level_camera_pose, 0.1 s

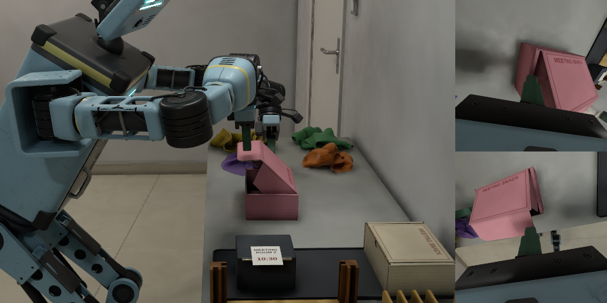R 47 461 1520, 6 98 18, -6 18 -98, 0. L 124 568 1724, 0 85 -52, -2 -52 -85, 0. Base. Camera 662, 0 30 95, 100 0 0
R512615630506598518494518402000 L531642681500585448498448415000 B500500500

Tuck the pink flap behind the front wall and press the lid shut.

R510614639505600507496507400000
